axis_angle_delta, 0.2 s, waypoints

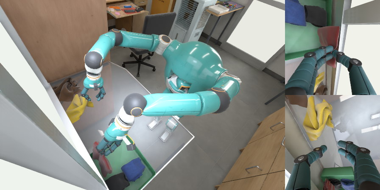R 643 -216 968, 17 -2 -99, -93 33 -16, 28, tips 0 -23 145, 12 22 146, -12 22 147. L 763 65 1035, 53 -4 -84, 84 -7 54, 0, tips 0 7 146, 12 -6 147, -12 -6 147. Base. Camera 814 228 1574, -50 -38 -78, -71 69 12

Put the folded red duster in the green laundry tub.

right gripper: 2.9; thumb: 0.0 0.0 0.0; index: 0.0 0.0 0.0; middle: 0.0 0.0 0.0
left position: 0.8 0.2 -0.9; rotation: -0.31 -0.95 0.00 0.8; thumb: 0.0 -2.4 -1.4; index: 0.0 2.0 -1.1; middle: 0.0 2.0 -1.0
base: 0.0 0.0 0.0
